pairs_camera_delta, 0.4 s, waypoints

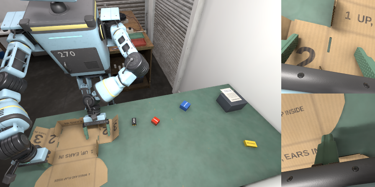R -448 335 587, 2 73 69, -99 12 -10, 0. L -242 238 716, 11 98 17, -99 13 -10, 110. Base. Camera 701, -1 -68 -73

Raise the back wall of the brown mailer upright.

R: position x=+0 y=+3 z=+0 rotation rx=+0.1 ry=+0.0 rz=+0.0 | L: position x=+0 y=+8 z=+12 rotation rx=-0.9 ry=+0.4 rz=+0.3 grip=+1 | base forward=+0 left=+0 turn_left=+0.0
